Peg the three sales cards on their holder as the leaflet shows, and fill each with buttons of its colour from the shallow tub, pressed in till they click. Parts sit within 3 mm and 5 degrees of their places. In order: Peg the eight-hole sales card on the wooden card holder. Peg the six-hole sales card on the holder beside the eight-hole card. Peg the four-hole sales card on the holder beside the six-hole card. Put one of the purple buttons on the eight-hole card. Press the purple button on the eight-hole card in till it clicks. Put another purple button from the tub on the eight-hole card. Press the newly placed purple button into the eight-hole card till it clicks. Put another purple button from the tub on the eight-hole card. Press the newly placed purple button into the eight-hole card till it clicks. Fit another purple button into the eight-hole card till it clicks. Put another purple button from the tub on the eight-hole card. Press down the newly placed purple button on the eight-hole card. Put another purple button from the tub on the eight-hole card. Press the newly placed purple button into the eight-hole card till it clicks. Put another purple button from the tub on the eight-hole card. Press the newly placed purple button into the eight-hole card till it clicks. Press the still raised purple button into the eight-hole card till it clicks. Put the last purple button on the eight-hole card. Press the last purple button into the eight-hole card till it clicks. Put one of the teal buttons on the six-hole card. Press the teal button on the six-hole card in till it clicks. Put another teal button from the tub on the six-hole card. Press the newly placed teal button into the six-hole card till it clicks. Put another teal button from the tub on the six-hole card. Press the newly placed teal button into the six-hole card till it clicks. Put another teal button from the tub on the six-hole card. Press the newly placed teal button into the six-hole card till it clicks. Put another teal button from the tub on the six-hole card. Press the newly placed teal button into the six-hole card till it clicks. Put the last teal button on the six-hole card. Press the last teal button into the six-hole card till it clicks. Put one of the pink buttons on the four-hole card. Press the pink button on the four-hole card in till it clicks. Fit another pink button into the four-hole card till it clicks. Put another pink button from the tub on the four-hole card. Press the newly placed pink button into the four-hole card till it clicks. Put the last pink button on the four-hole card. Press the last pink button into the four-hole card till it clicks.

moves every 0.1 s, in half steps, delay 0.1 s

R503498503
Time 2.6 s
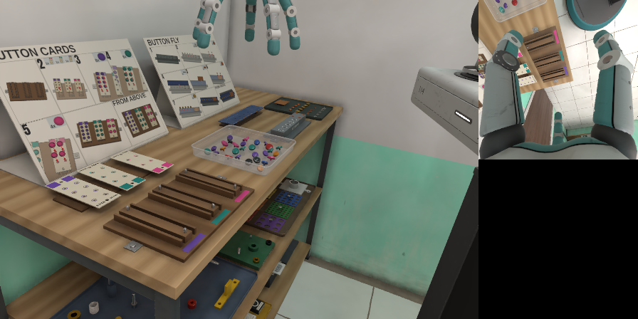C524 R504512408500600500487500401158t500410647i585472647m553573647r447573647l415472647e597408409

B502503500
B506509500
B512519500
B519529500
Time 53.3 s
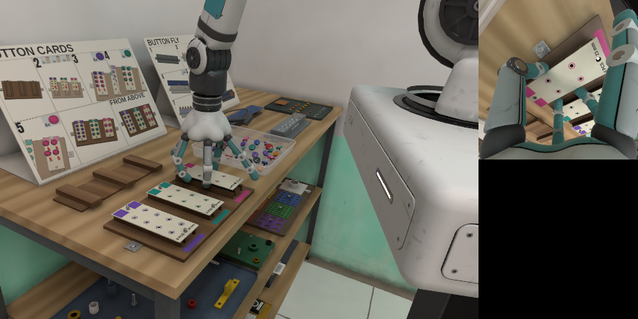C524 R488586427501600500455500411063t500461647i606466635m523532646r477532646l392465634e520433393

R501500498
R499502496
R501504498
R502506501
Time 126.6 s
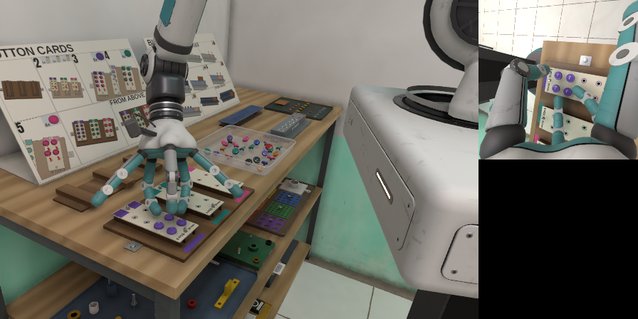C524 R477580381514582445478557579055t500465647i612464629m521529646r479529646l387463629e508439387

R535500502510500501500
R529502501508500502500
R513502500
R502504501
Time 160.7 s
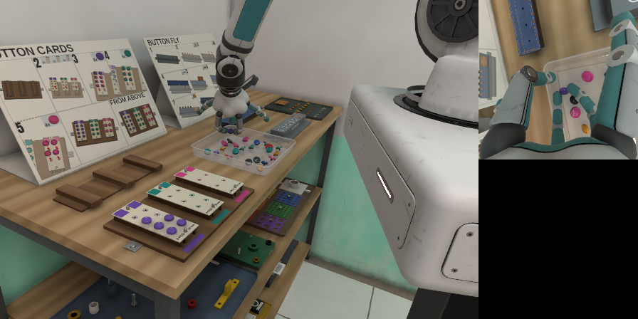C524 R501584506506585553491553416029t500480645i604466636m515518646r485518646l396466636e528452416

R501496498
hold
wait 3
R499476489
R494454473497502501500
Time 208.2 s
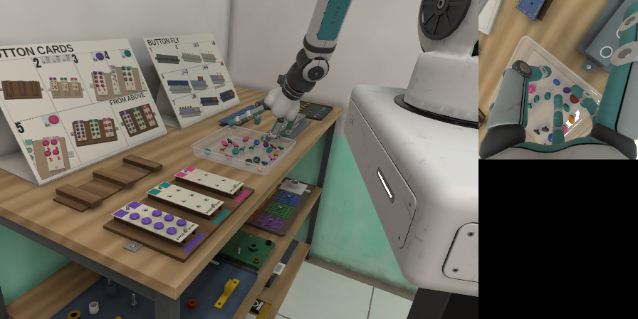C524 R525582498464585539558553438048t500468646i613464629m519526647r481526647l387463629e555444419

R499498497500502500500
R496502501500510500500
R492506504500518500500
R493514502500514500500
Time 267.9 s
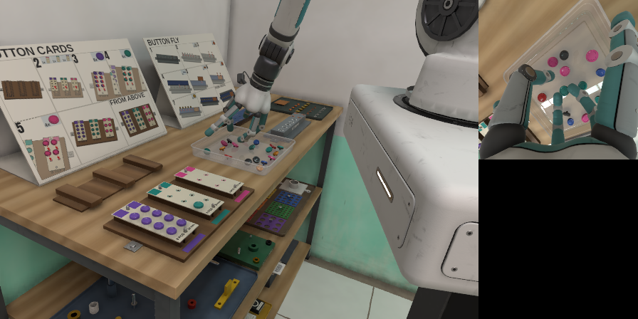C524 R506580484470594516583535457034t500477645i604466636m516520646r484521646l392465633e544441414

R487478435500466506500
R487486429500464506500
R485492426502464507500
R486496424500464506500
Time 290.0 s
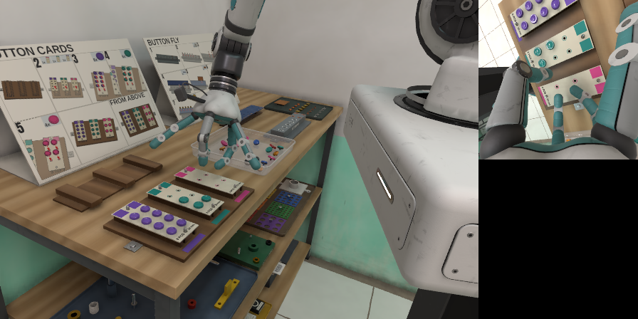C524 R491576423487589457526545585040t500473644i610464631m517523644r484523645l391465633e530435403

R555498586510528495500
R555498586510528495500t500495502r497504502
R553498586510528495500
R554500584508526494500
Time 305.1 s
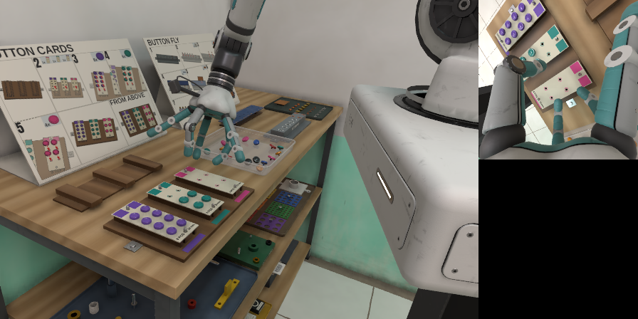C524 R484575430477588459544547577072t500456647i612464630m526536647r474536646l387463629e530437405

R495496544504538499500
R495498544503536497500
R495498544503536497500
R494498546503538499500
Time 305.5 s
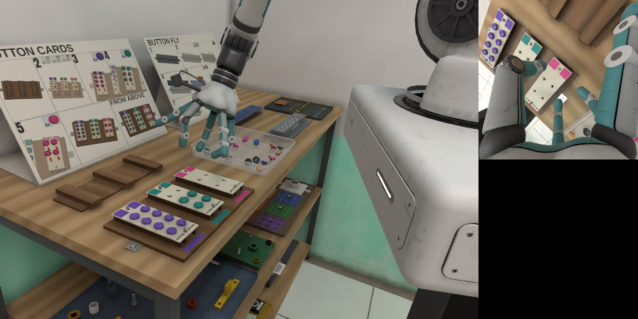C524 R482575440469590469564544563072t500456647i612464630m526536647r474536646l387463629e532437406

R492498546503538499500
R493500544503536497500
R493500544503536497500
R495500544503538497500
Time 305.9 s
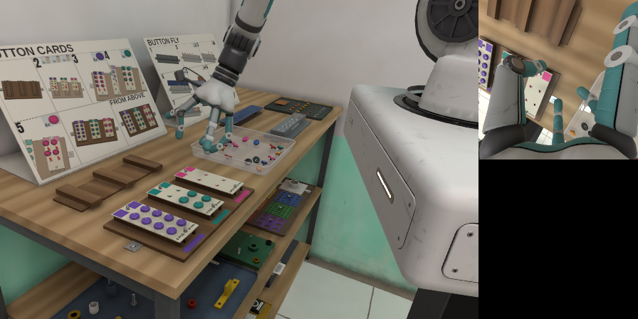C524 R480575450463591479579542544072t500456647i612464630m526536647r474536646l387463629e533438407

R494500546503538497500
R494502546501538496500
R495504544501536498500
R495504542501536498500
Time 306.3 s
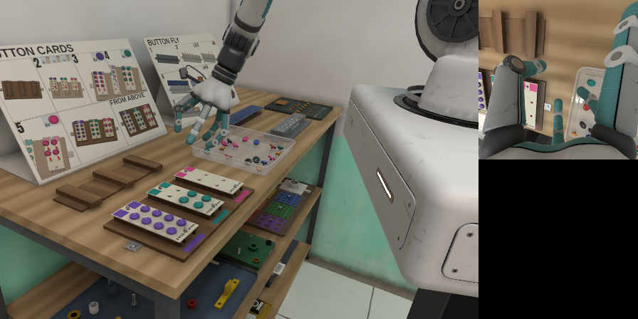C524 R479576461462592491590539520072t500456647i612464630m526536647r474536646l387463629e533440409

R495504542503538497500
R495504542503538497500
R496506541501536496500
R496508539499536496500
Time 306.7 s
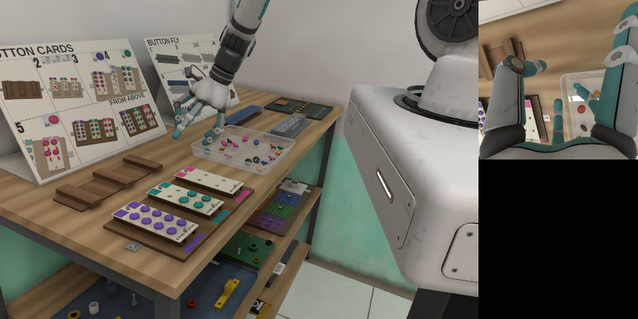C524 R477577471463593502593538495072t500456647i612464630m526536647r474536646l387463629e532442410

R497508537499536496500
R499508531501532498500
R499510525501526498500
R498514518501516498500
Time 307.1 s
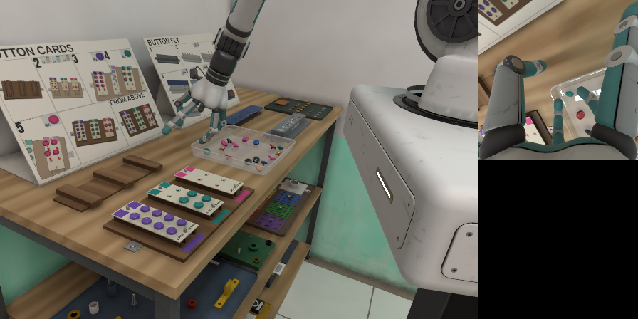C524 R476580480467594511588535469072t500456647i612464630m526536647r474536646l387463629e530446412

R500518513501508498500
R500510506
hold
hold
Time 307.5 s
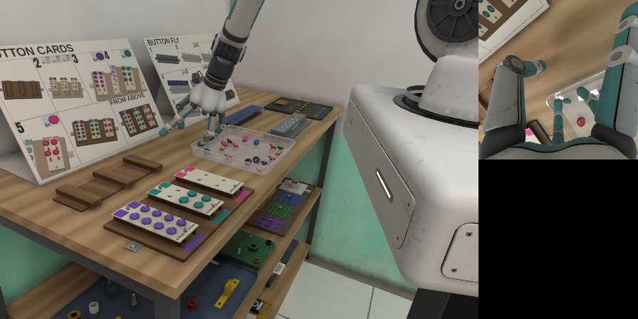C524 R476583483469594513587534464072t500456647i612464630m526536647r474536646l387463629e529449414

hold
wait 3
R503496497
hold
hold
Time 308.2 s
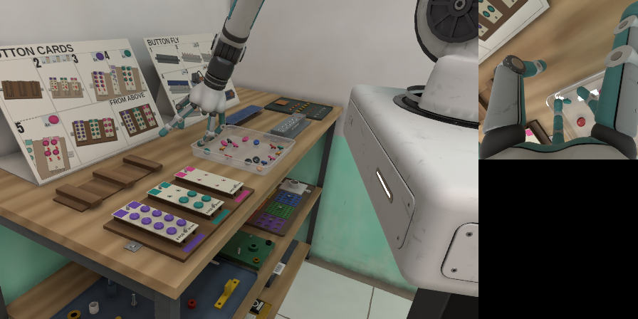C524 R476583483469594513587534464072t500456647i612464630m526536647r474536646l387463629e529449414

hold
R501510498
R501524498
R501524498
R503514499
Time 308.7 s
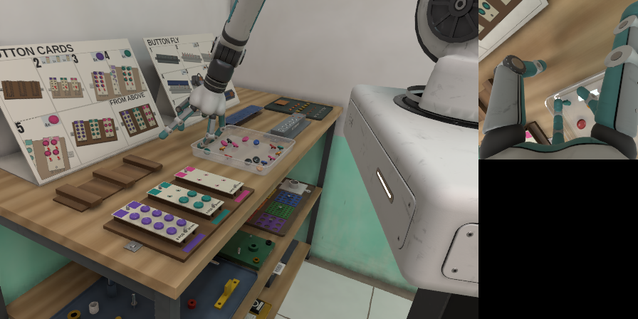C524 R476586482469594513587534464072t500456647i612464630m526536647r474536646l387463629e528451415

R508506496
R513500493
R514496494
R514496496
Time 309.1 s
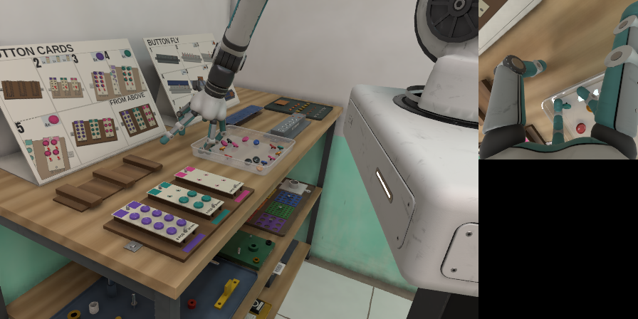C524 R477588482469594513587534464072t500456647i612464630m526536647r474536646l387463629e528452415

R507496498
R499492497
R496476499
R499462497
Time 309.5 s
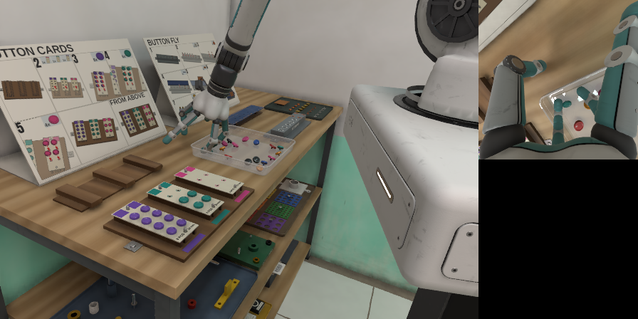C524 R478587482469594513587534464072t500456647i612464630m526536647r474536646l387463629e529451415

R501470496
R503486499
hold
hold
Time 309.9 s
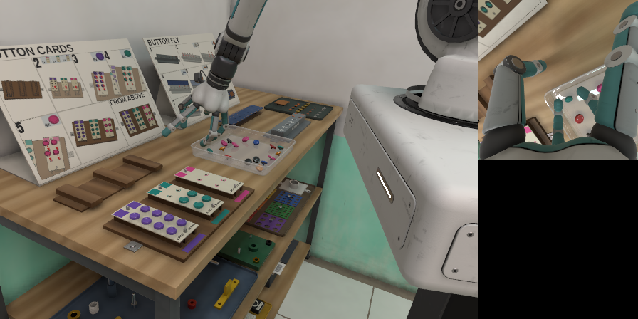C524 R478582482469594513587534464072t500456647i612464630m526536647r474536646l387463629e530448413

R507498492502490507500
R514500483504480514500
R516500482505476516500
R515498484503476516500
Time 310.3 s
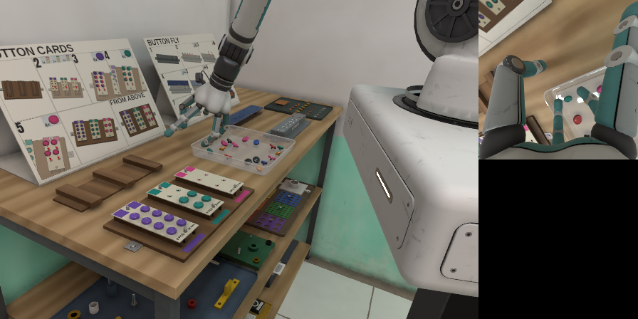C524 R479583481464592512588538471072t500456647i612464630m526536647r474536646l387463629e531447414

R515500484503476516500
R515502484503478516500
R510508488503486509500
R504514493
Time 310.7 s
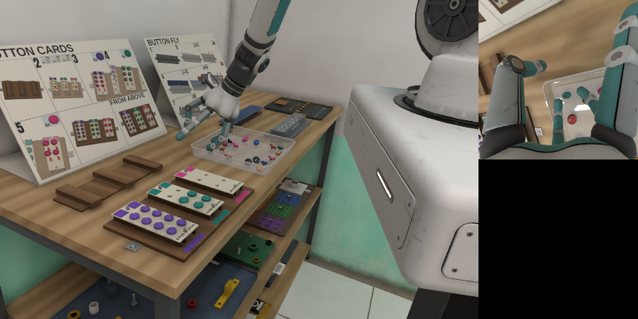C524 R481583477452587507586549487072t500456647i612464630m526536647r474536646l387463629e536447416

R501516498
R502514501
R501508503
R502500507
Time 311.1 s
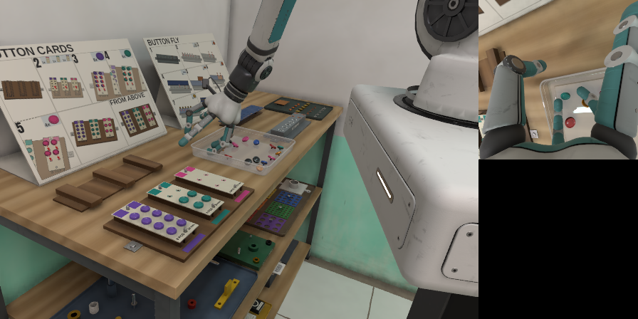C524 R482586477451587506586550489072t500456647i612464630m526536647r474536646l387463629e536450418

R501496511
R501496511
R501496503
R502492494
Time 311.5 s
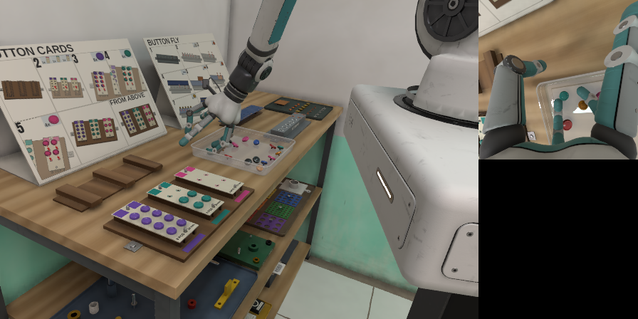C524 R482587480451587506586550489072t500456647i612464630m526536647r474536646l387463629e536451418

R500476492
R502462494
R501470498
hold
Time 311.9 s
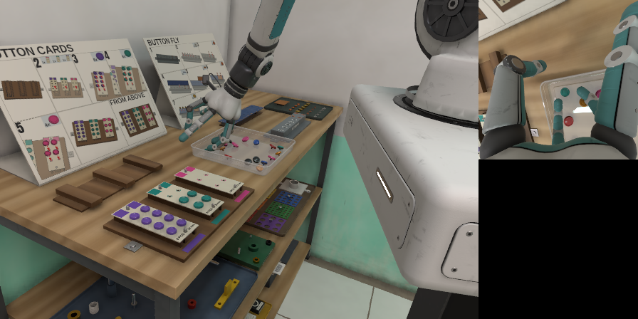C524 R482582479451587507586550489072t500456647i612464630m526536647r474536646l387463629e537447417

R501498498
hold
R501498498499502502500
R495500503499514502500
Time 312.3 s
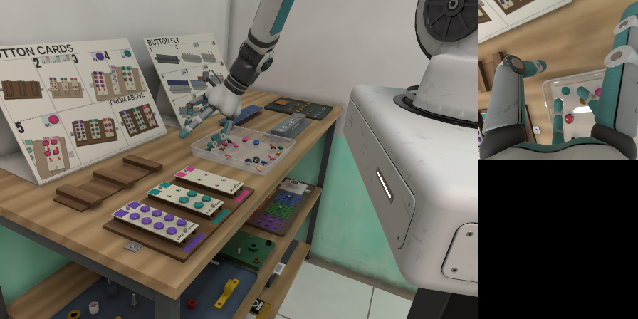C524 R482581479451587506586550489072t500456647i612464630m526536647r474536646l387463629e537447416

R489502509500528500500
R484504512500536500500
R484506512500534500500
R491512508500520500500
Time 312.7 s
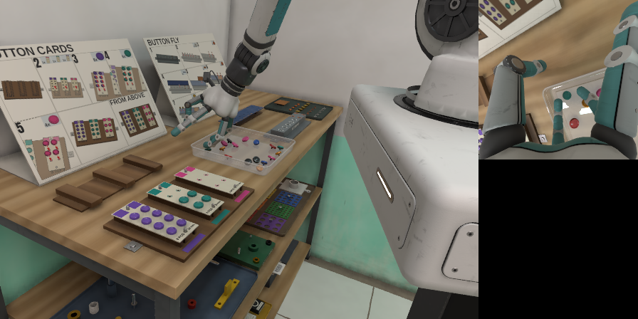C524 R479582481452586514583550474072t500456647i612464630m526536647r474536646l387463629e535447415

R497516503
R501516498502502501500
R503512497
R506506502
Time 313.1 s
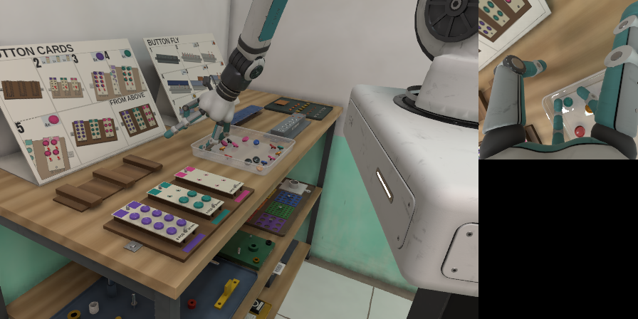C524 R478586482453586519580550467072t500456647i612464630m526536647r474536646l387463629e533449416

R508500507
R510498507
R509496505
R504494501
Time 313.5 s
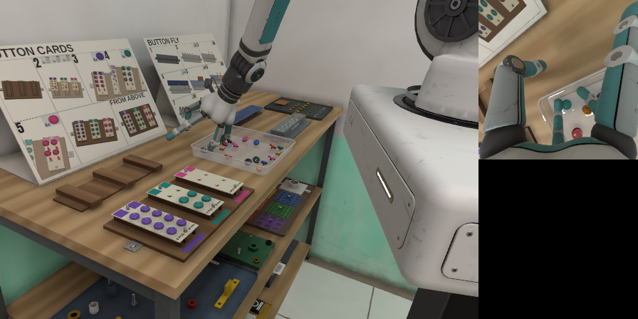C524 R479587484453586519580550467072t500456647i612464630m526536647r474536646l387463629e533450417

R499490496
R497476495
R499462496
R501470496
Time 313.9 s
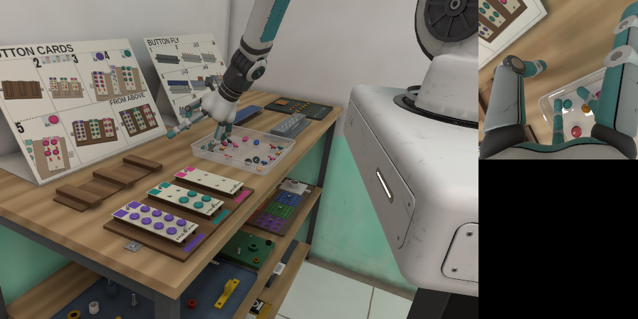C524 R479585484453586519580551467072t500456647i612464630m526536647r474536646l387463629e534449416

hold
hold
hold
R503496497500492500500
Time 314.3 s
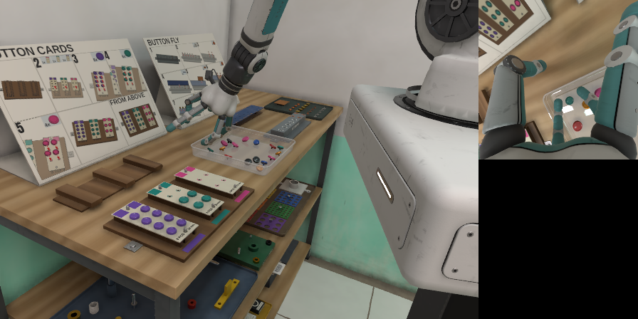C524 R479581483453586519580550467072t500456647i612464630m526536647r474536646l387463629e534446415

R504492495500484500500t500502500i501500499m499498500r501499500
R507492492500476500500t500505500m497496500r503496500
R507494490502468501500t500505500m497496500r505493500
R508496488501464503500t500505500i502499498m497496500r503496500
